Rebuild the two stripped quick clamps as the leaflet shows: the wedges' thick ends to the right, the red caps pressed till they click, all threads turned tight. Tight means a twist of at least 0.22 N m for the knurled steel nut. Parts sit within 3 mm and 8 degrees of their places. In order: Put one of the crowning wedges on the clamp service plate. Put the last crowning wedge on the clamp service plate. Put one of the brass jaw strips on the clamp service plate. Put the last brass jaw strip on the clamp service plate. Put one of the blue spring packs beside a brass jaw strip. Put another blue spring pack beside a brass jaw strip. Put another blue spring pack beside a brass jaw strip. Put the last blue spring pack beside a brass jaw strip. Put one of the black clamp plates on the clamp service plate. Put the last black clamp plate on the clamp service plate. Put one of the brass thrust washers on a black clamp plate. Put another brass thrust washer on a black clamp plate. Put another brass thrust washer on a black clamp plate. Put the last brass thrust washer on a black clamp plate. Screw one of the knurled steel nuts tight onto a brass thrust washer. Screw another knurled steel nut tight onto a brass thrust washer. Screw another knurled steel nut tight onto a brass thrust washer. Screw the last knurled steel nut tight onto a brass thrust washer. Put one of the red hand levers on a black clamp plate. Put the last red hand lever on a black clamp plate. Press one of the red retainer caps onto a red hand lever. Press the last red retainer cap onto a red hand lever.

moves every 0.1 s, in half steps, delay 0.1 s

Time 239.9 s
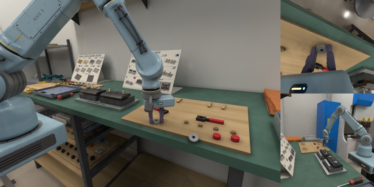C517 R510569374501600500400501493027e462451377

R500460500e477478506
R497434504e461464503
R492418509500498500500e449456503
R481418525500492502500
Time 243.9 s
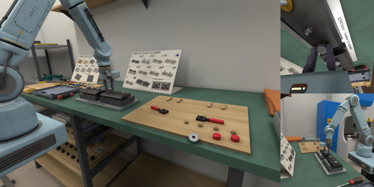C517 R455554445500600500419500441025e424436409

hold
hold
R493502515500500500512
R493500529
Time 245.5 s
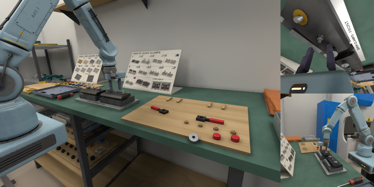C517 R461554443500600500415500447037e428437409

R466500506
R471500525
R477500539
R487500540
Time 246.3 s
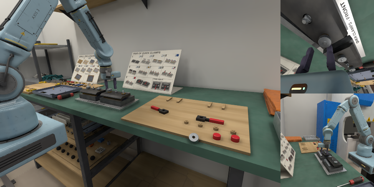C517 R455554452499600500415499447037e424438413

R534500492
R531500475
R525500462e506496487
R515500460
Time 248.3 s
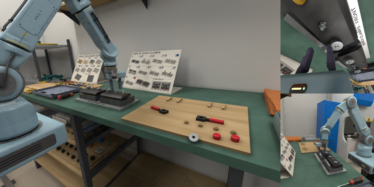C517 R462555450500600500415500447037e427439413

R503500460
R481500468
R466498476
R462498485
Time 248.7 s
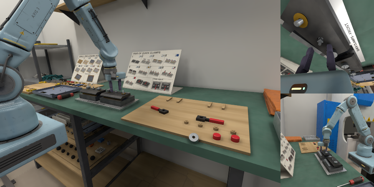C517 R461555442500600500415500447037e428437409

R462500508
R469500525
R482502521
hold
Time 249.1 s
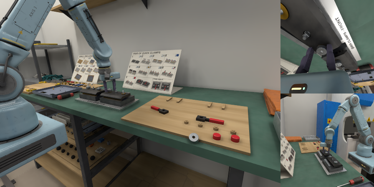C517 R454555444500600500415500447037e424436409

hold
hold
R503500494500454500500
R508500489498408500500
R514500490498392500500
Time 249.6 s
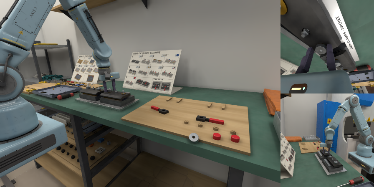C517 R454555444500600500424500435037e425436409

R513500494500388500500e531502475
R514500498500388500500
R514500502500396500500
R510500504500438500500
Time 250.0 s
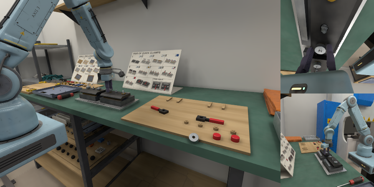C517 R457555443500600499497499400037e432437404

R504500503500478500478
hold
hold
hold
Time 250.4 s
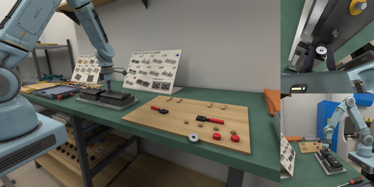C517 R458555444500600499525499403027e435437402

hold
hold
hold
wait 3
R498500498500524500500
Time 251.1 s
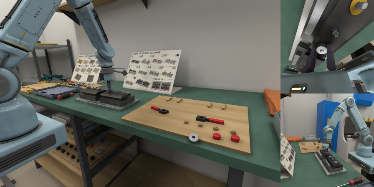C517 R458555444500600499525499403026e435437402

R494500497500548500500
R494500499500558500500
R494500499502556500500
R494500499502556500500
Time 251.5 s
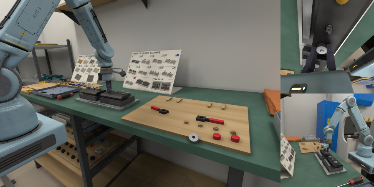C517 R457555444500600499492499400026e432437404

R494500501500556500500
R494500501500556500500
R496500501500554500500
R496500501500556500500
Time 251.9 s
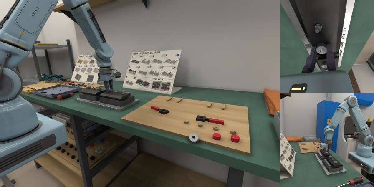C517 R456555444500600499452500412026e429436406

R495500503500556500500
R495500503500556500500
R497500504500556500500
R497500504500554500500e481500517
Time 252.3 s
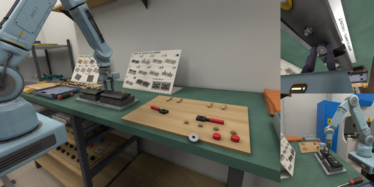C517 R454555445500600499420500439026e425436409

R497500504500556500500
R499500506500556500500
R499500506500556500500
R499500506500556502500
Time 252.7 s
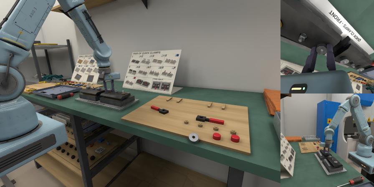C517 R454555446500600500403500477026e421437413

R501500504502554502500
R501500504502554500500
R501500504500556500500
R503500505500554502500
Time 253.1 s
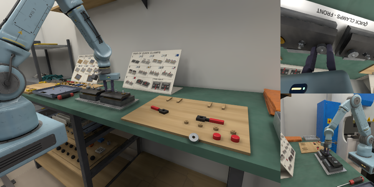C517 R454555447500600500402500518026e418437415

R503500505500554502500e480506521
R503500505500556502500
R505500505500556500500
R505500505500556500500
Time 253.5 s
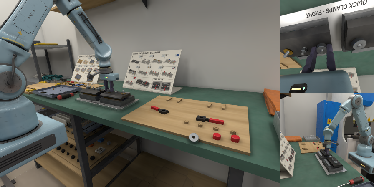C517 R454555449500600500418500557026e414438419

R506500503500554500500
R506500503500554500500
R506500503500556502500
R506500501502554502500
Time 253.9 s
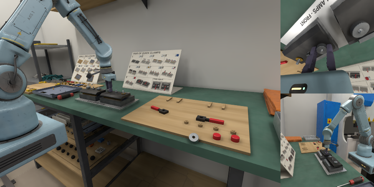C517 R455555450500600500448500586026e411440423

R506500501502552500500
R506500501500540500500
R498500500500480500500
hold
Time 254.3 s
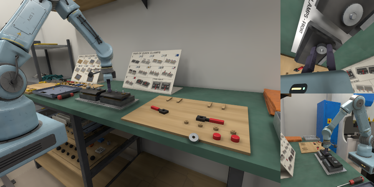C517 R456555450500600500475500597027e409441426

hold
hold
hold
R500500500500514500500
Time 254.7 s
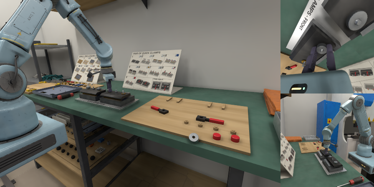C517 R456555450500600500462500593026e410441425

R502500500500526500500
R502500500500522500500
hold
hold
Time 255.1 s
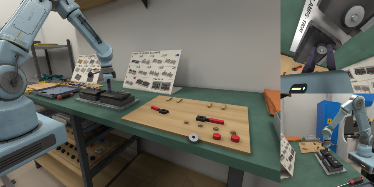C517 R456555450500600500473500596026e409441426

R500500500500502500510
R500500500500502500509
hold
hold
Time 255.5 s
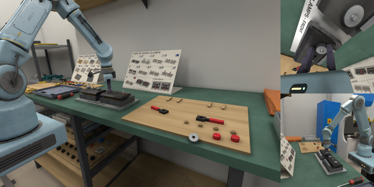C517 R456555450500600500474500596035e409441426

hold
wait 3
R500484500
R502466498
R516452478502496498500
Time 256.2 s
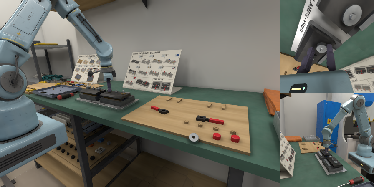C517 R456553450500600500474500597035e408441425

R534454455505490495500
R553470430506484491500
R563490416506480487500
R568500410506480487500
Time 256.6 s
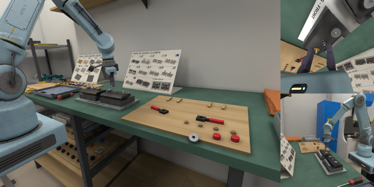C517 R465545439505600504465498594035e410435415

R568500410508480487500
R566498412508480487500
R563498416506482487500e542492446
R561498419506482487500e541496448
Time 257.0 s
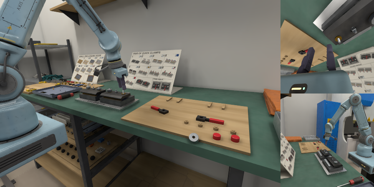C517 R479545420513599511451496587035e421431402

R558500425506482487500e543498440
R556500424506484489500
R556498424506484489500
R557498427506482489500
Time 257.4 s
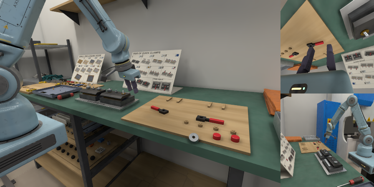C517 R492545403519596518440497580035e431431390

R558498423506482489500
R561500419506482487500
R561498415506482487500
R566498412508480487500
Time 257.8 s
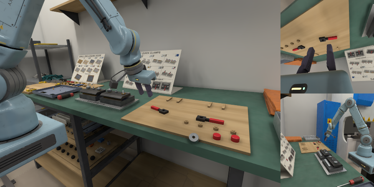C517 R504545386525593526429499571035e439433374

R566498412508480487500
R566500410508480487500
R566498410506480487500
R566500410507480485500
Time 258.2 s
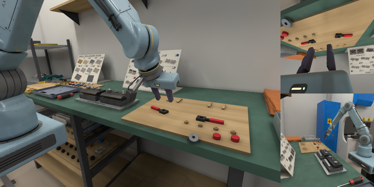C517 R519544367528589536419502559035e448438358

R563512418509478485500
R559530419508478487500
R542560442506486491500
R522584469
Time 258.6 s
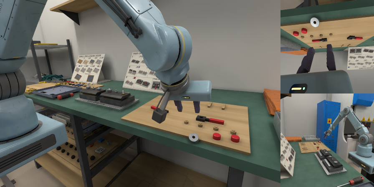C517 R532549349530584545411507546035e457448341

R508578489
R502560498e526534488
R500532500e514518498
Re504506501
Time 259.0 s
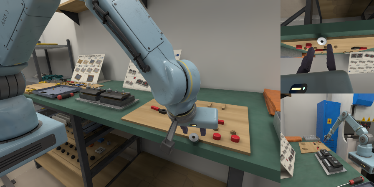C517 R534564347531583546411508545035e464459334

hold
hold
R501504504503510505500
R503508507507516509500
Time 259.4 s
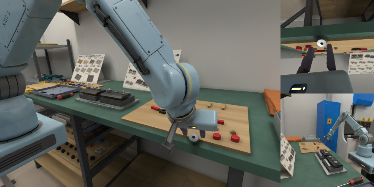C517 R534564347531583546412507546035e465460334

R505514509507516509500
R507516509505510507500
R507518509
R507518509500502500500
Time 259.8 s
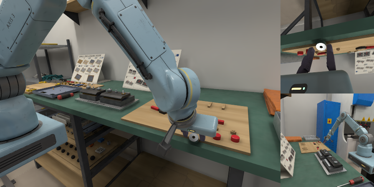C517 R535567349530583546416500555035e467462335

R505510507
R504502503
hold
hold
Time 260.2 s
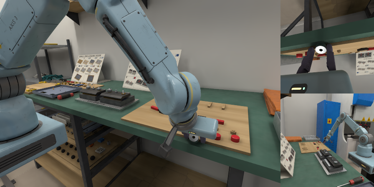C517 R536569350531583546417500555035e468464335

R500500500500500500487
hold
hold
hold
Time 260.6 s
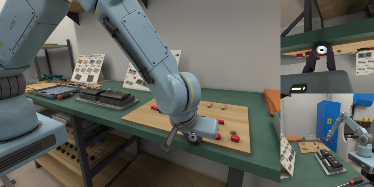C517 R536569350531583546417500555025e468464335

hold
R500500500500500500496
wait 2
R500482500
R500460500
R498432502
R495416505
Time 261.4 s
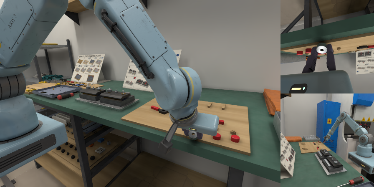C517 R536565350531583546417500555025e467461337

R489420516500496500500
R481436527498492500500
R473454536494482499500
R469470541488472498500
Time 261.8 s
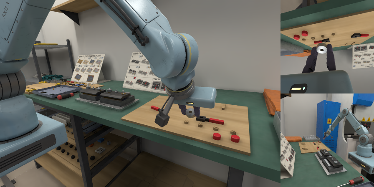C517 R533549353530583546415501553025e459451342

R463484548486466498500
R460492556487464496500
R457496560487466496500
R455498559486466498500
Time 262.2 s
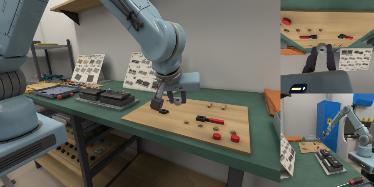C517 R526544363521587544405507531025e455445348

R455498561486466498500
R455498559486466498500
R455498561486466498500
R455498561486466498500
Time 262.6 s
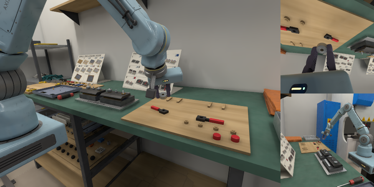C517 R516544376513591539401512505025e451440356

R455498559487466496500
R455498559487466496500
R455498561486466498500
R455498561486466498500
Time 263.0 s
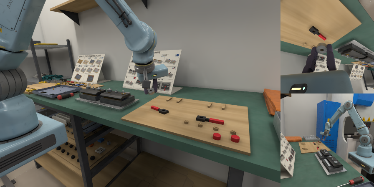C517 R506544389506594532403514479025e447437364

R455498559486468498500
R455498559486468498500
R457496560487466496500e477490551
R457496560487466496500e475492550
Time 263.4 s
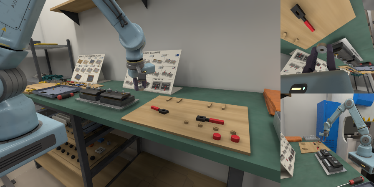C517 R496543402501597523412512454025e442434373

R455498559486466498500
R456498557486466498500
R458496558487468496500
R457498560487466496500
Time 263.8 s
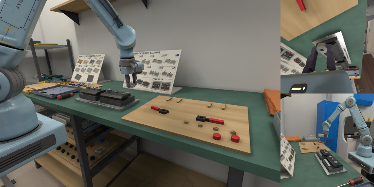C517 R487543415499599513428508432025e437433383

R460500556486466498500
R465500549486470498500
R473506538490478498500
R481510525496488499500
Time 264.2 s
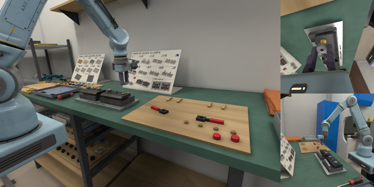C517 R478542427500600502447502415025e433433391

R492508513
hold
hold
hold
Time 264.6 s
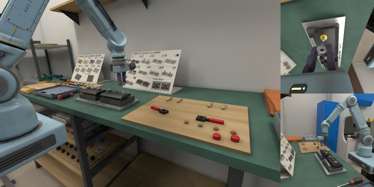C517 R476544430500600500451500413025e433433394

R500512500
R498522500
R500528500
R500526498
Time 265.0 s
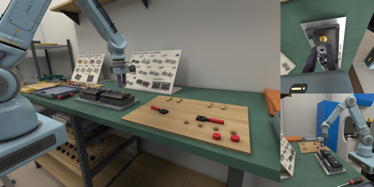C517 R476547430500600500451500413025e434434395

R500520500
R500516500
R500514500498504500500
R498514500498512500500
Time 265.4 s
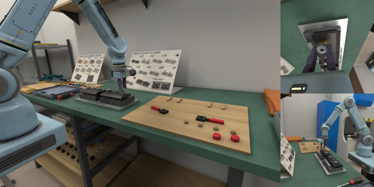C517 R476551430500600500451500413025e437436397

R498512502500522500500
R498510502500530500500
R497506504500538500500
R495504503500544500500
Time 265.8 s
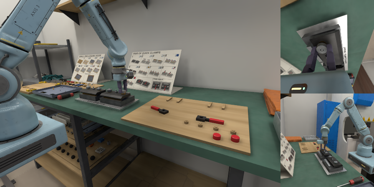C517 R475554431500600499436500423025e437438399

R497504504500544500500
R497504504500540500500
R498504502500524500500
hold
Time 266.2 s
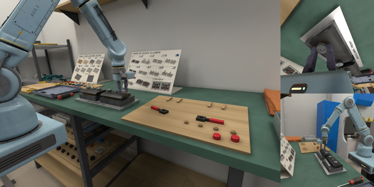C517 R475554431500600500416500446025e435438402

R500504500500502500500
hold
hold
R496502513500500502512
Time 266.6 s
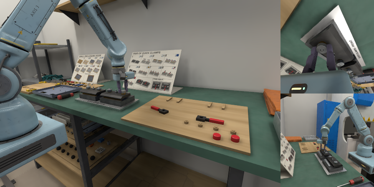C517 R475554431500600500415500448025e434438403

R493502529
R502502537
R523500530
R533500520
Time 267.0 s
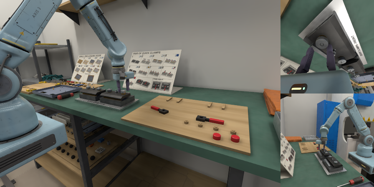C517 R474554437499600499415499448037e434439405

R535500510
R532500493
R531500475
R525500462
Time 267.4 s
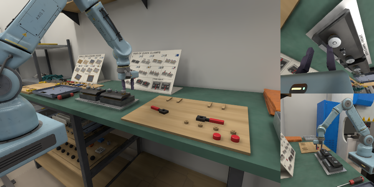C517 R481554438499600500415499448037e438441406

R515502458
R496502463
R478502472
R469500480
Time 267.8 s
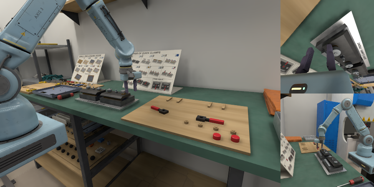C517 R483554431500600500414500448037e440440402

R465500490500498500500
R466500508
R469500525
R477500539
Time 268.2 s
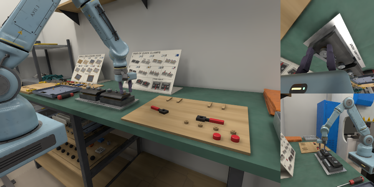C517 R477554429500600499414500448037e436438401

R487500540e487504526
R504500537
R521500530
R533500520
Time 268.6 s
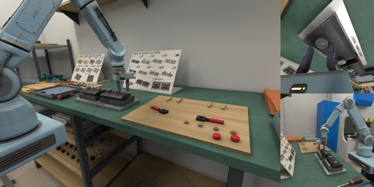C517 R474554437499600499415499448037e434439406

R535500510
R534500494
R531500475
R523500461
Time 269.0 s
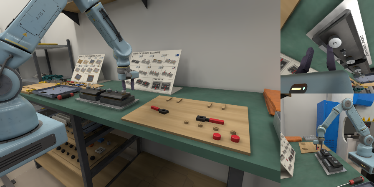C517 R481555438500600500415500448037e437441407

R513500460
R494500464
R478500472
R469500480
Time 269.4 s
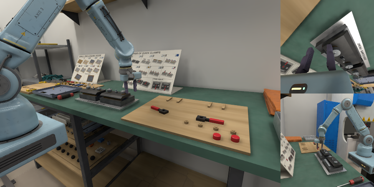C517 R483555431500600500415500448037e439440403

R465500490
R466500508
R469500525
R477500539
